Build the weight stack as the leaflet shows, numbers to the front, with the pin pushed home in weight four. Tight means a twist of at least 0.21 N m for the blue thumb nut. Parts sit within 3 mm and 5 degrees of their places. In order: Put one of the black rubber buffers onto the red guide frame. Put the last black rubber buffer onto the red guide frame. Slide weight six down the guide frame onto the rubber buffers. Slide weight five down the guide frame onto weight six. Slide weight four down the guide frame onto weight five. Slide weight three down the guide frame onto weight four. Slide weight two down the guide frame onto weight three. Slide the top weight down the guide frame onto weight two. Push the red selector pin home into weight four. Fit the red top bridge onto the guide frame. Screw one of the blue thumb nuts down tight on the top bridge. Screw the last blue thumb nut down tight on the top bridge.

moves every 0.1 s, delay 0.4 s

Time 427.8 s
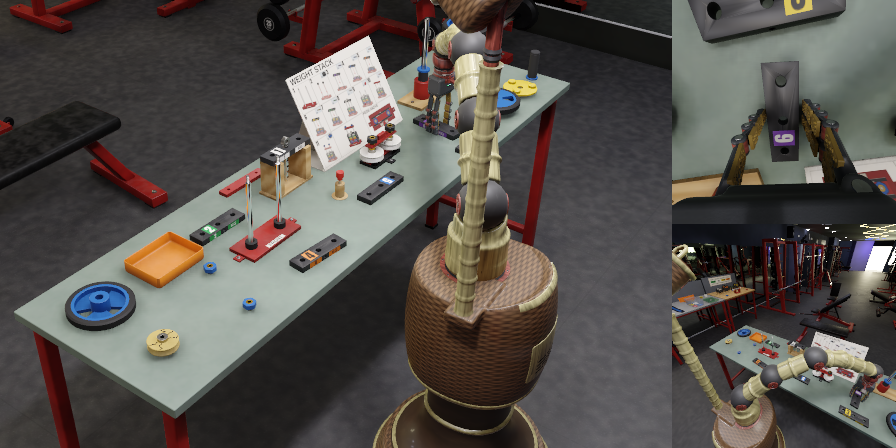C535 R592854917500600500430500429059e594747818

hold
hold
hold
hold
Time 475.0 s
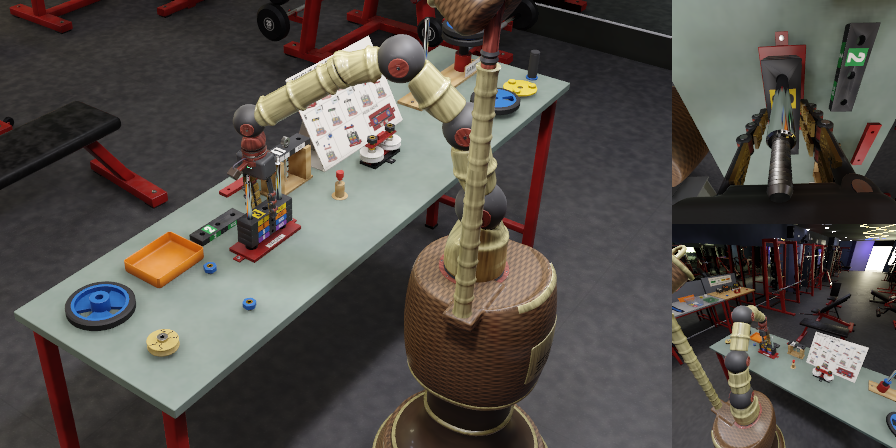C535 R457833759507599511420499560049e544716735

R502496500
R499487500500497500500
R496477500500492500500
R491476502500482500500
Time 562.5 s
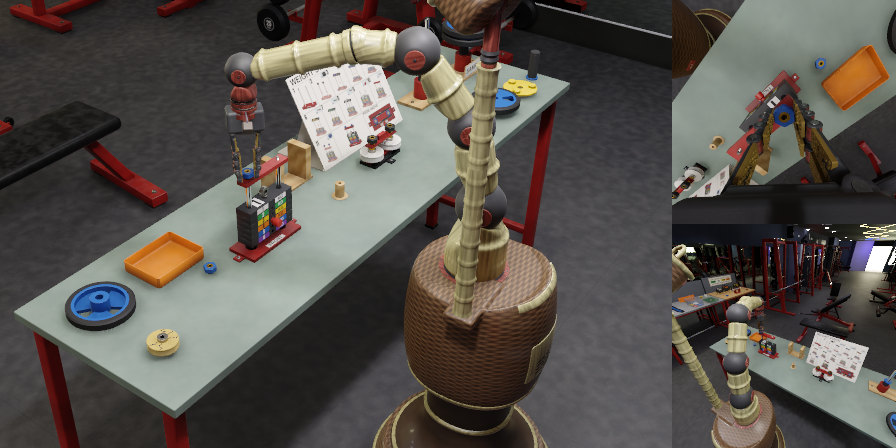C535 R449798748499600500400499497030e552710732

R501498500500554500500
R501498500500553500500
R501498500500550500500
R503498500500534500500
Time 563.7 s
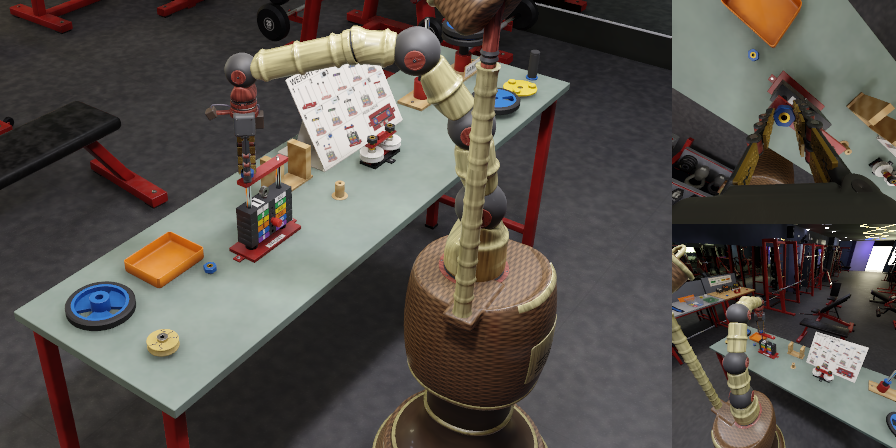C535 R449798748499600501492499600030e552710732

hold
R501497500
R500487499500497500500
R497477496500492500505
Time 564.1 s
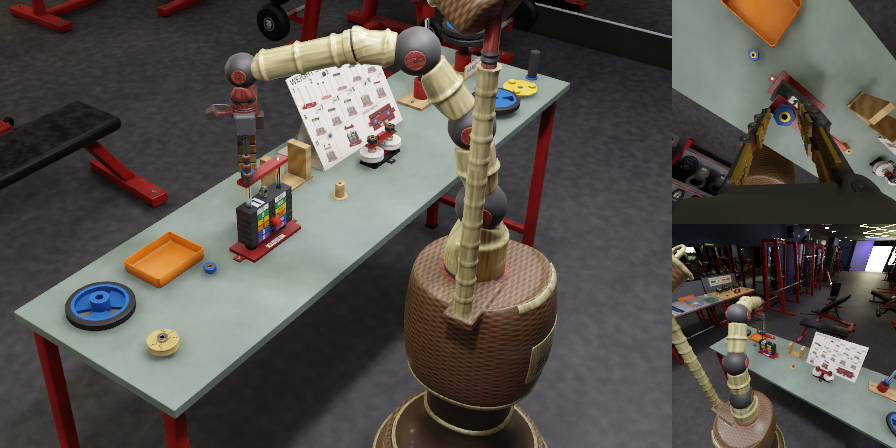C535 R449798748499600501492499600045e552710732

R489478488500479500500
R482488481500466501508
R477502478503458507500
R478511480505456514505
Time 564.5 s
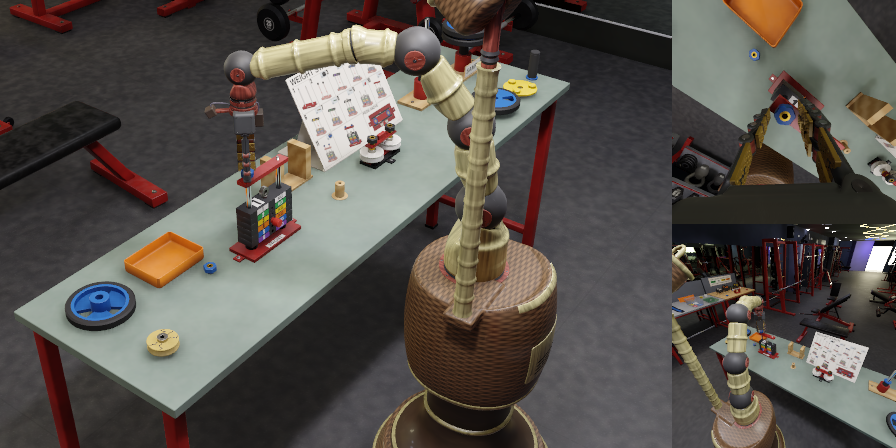C535 R448793747499600501487499599045e552709732

R484518483507455518500
R488522486509455519500
R489527489511456516500
R489530490512457511500e499500497
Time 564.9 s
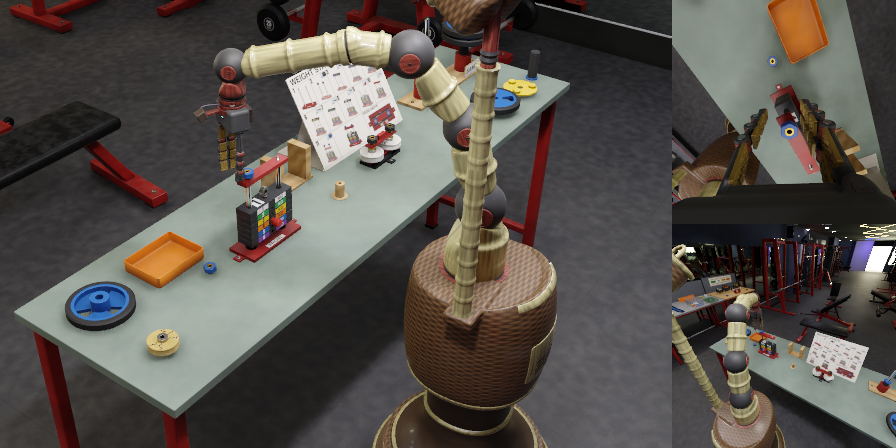C535 R439793739490599502438492578055e551710729

R489532490512457502500
R491533490512457495500
R493535491511457488500
R494534492509456486500
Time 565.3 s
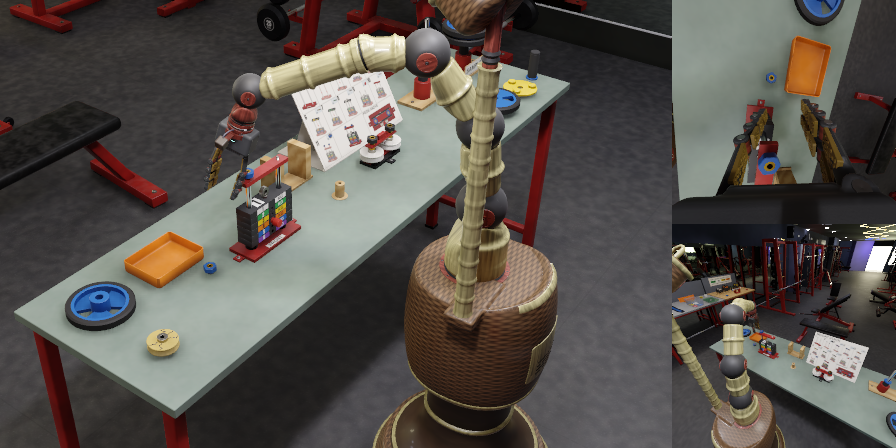C535 R434804733468595503409468524055e556709727

R494533493510456494500
R494534492510456505500
R495532491509456507500
R495531492509457502500
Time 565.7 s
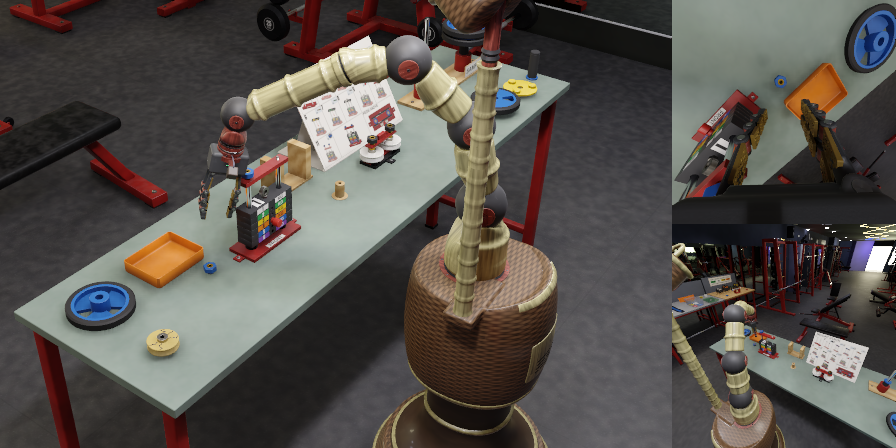C535 R430819729480598501410482461055e542715727

R493533493508458495500
R493532494506461488500
R496524495504468484500
R499515496502478484500
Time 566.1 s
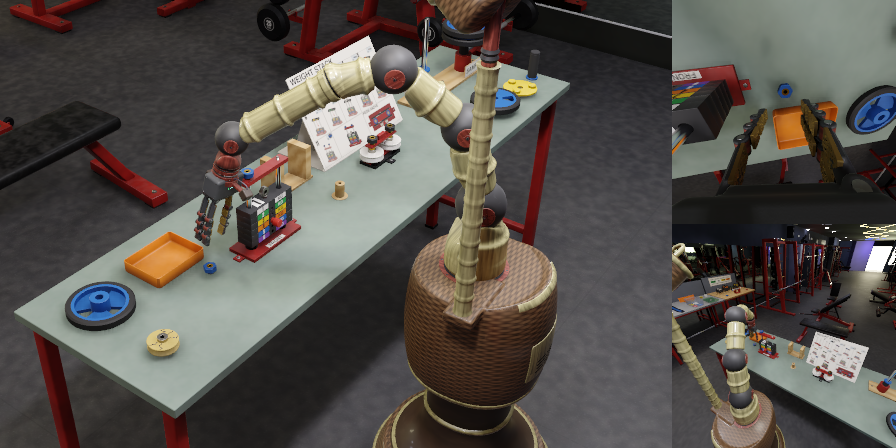C535 R427833726476597501451489414055e537719726

R501505497500488489500
R502500499
hold
hold
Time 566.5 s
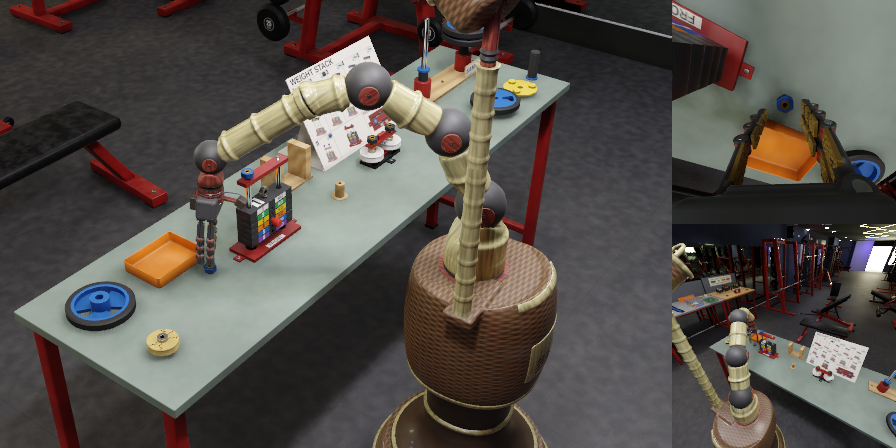C535 R424844724496600501493500400055e522730725

hold
hold
hold
R501505500500501500495
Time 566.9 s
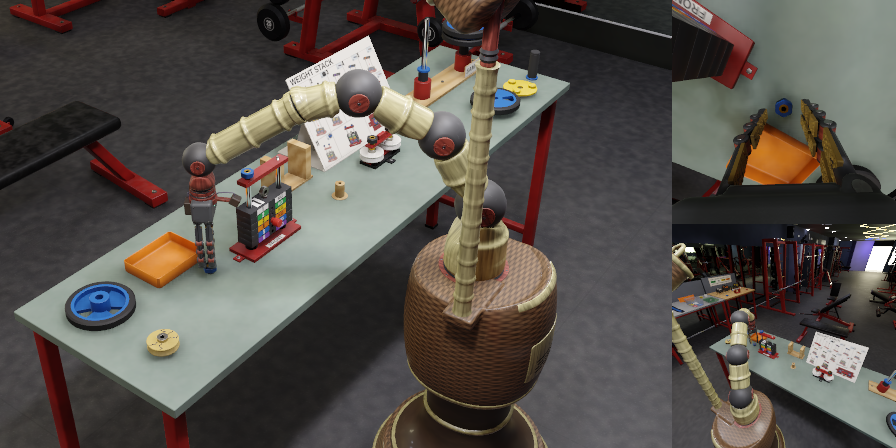C535 R424845723500600500497500400055e520732725

R502512500500501500490
R502516500
R501513501500500501486
R501511501
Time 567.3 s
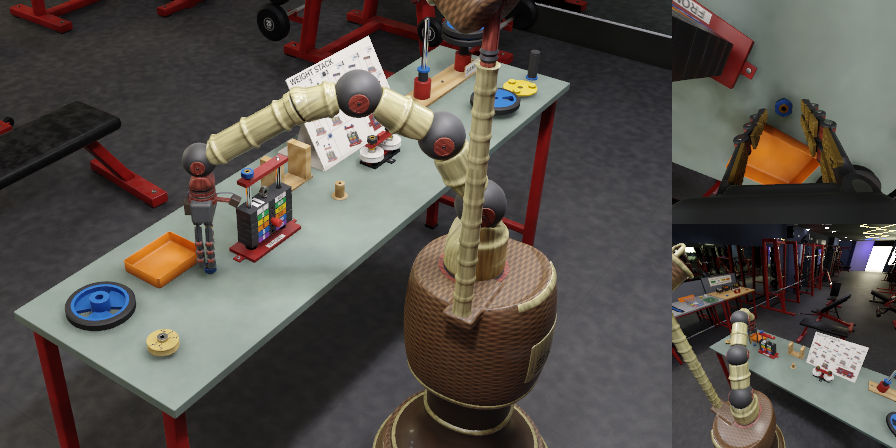C535 R424846723500600500497500400055e520732725

R502509500
R502505500
hold
hold
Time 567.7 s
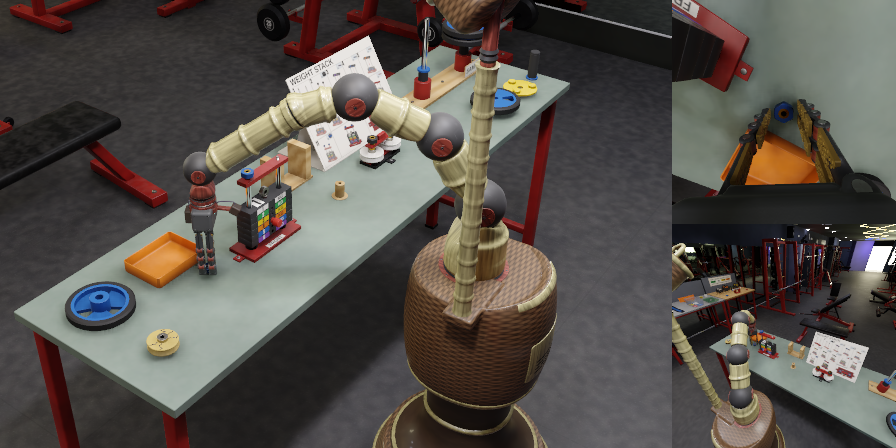C535 R424852723500600500496500400041e518735725

R502498500500501500485
hold
hold
hold
hold
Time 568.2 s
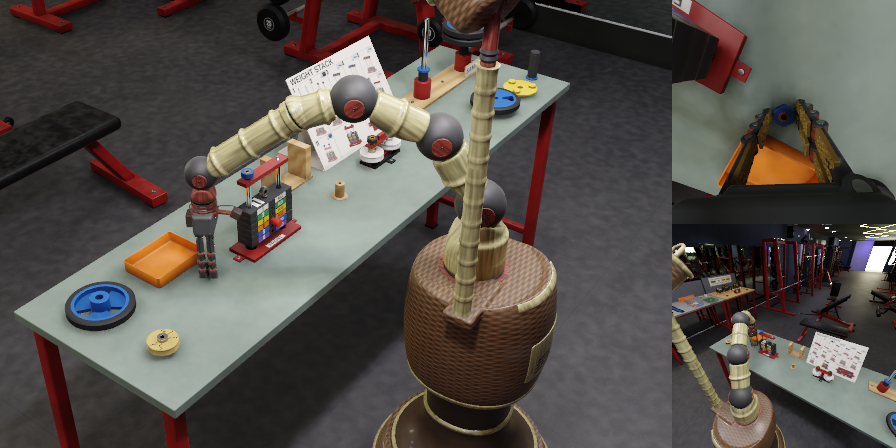C535 R424854723500600500496500400041e517736725

hold
hold
R501498500500500500494
hold
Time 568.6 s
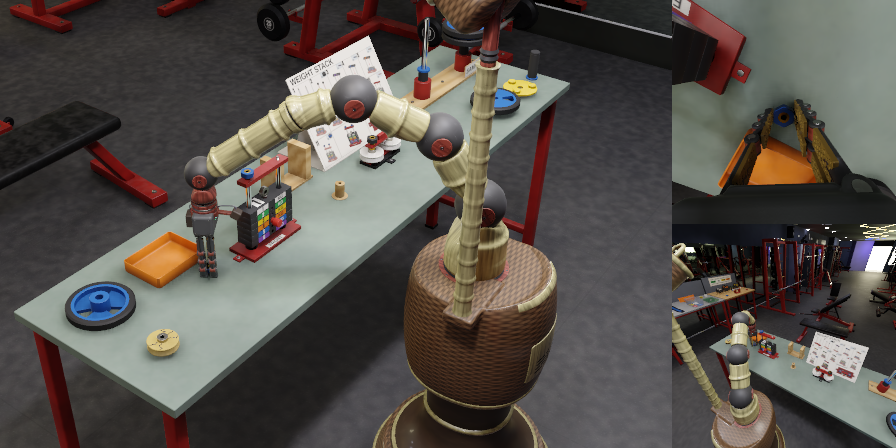C535 R424854723500600500495500400031e517736725

hold
R501488501500499500500
R501476503500497501500
R500465507500491501500
R500461513500483500500
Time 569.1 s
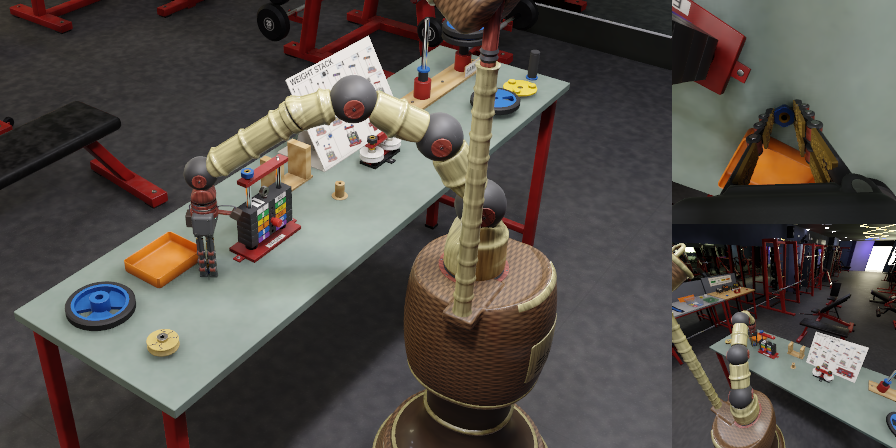C535 R424854723500600500495500400030e517736725

R498453521500472500500
R497447528500463500500
R496441532500458500500
R497441533500456500500
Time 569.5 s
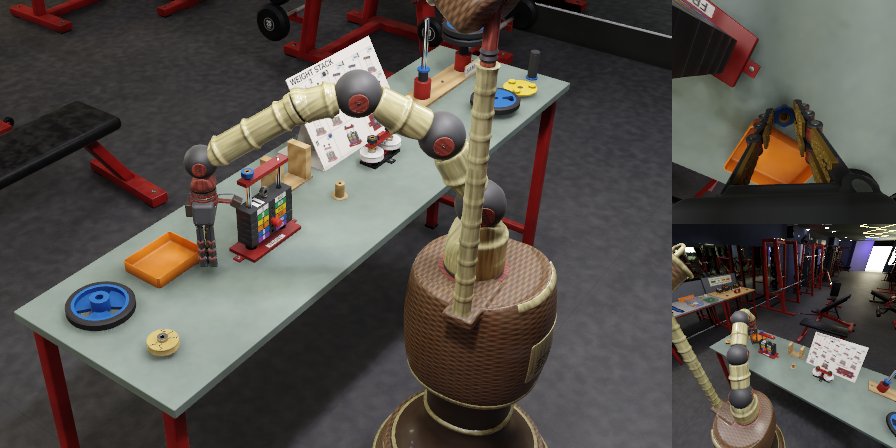C535 R424843726499600500509500400030e521731726

R500443532501455500500
R504446532501454500500
R512450532501454500500
R520456532500453500500
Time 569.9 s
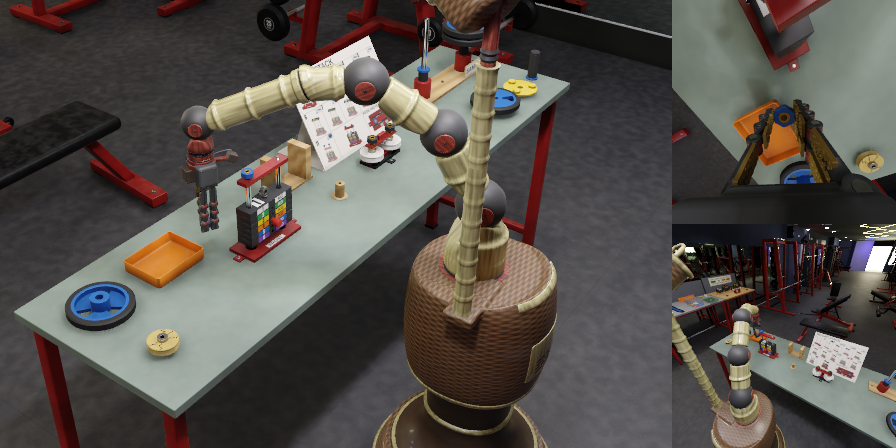C535 R422820738499600500561500421030e525726731

R531463530500453500500
R540469529500454500500
R549477527501454500500
R555483526501454499500
